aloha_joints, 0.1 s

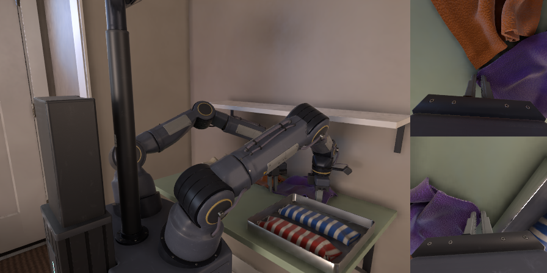R joints 5 63 9 55 -30 63 -110, 650 -202 15, 5 3 -100, -83 -55 -6, 11. L joints -11 73 21 51 -42 67 -90, 623 -12 15, 5 -4 -100, 79 -61 6, 11. Torso joints 460. Base. Camera -296 -618 489, 64 74 -22, 75 -66 -1
[-0.192, 1.276, 0.364, 0.895, -0.737, 1.161, -1.569, 0.10, 0.080, 1.099, 0.161, 0.959, -0.523, 1.092, -1.928, 0.10, 0.460, 0.000, 0.000, 0.000]

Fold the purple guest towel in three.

[-0.192, 1.283, 0.364, 0.889, -0.736, 1.169, -1.576, 0.09, 0.078, 1.103, 0.158, 0.959, -0.525, 1.094, -1.926, 0.09, 0.460, 0.000, 0.000, 0.000]
